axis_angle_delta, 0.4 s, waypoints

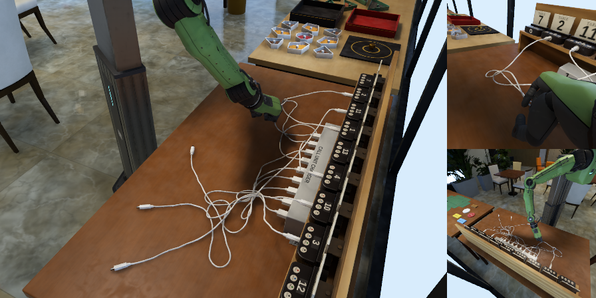R 215 -457 856, 16 39 -91, 92 -40 -1, 7, tips 18 31 106, 18 63 108, 6 43 74, -10 40 66. Base. Camera -400 -1205 1536, 40 65 -65, 86 -52 1

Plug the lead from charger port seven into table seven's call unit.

position: -14.7 -0.6 -0.2; rotation: 0.21 -0.28 0.94 12.8; gripper: 0.7; thumb: 0.0 0.0 0.0; index: 0.0 0.0 0.0; middle: 0.0 0.0 0.0; ring: 0.0 0.0 -0.1
